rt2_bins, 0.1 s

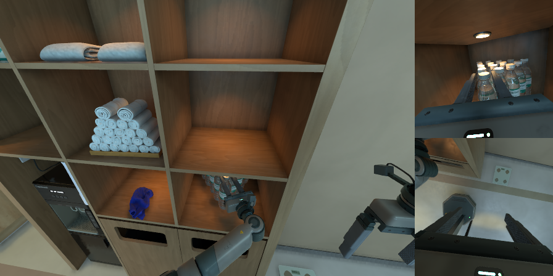R 383 -385 1204, 0 0 -100, 0 -100 0, 128. L 740 -32 1082, 93 38 2, 38 -93 1, 46. Base. Head 6 29. Camera 146 6 1638, 87 9 -48, 10 -99 0

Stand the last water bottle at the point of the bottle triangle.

0 128 128 128 128 128 128 0 113 125 128 127 130 122 150 128 128 128 128 128
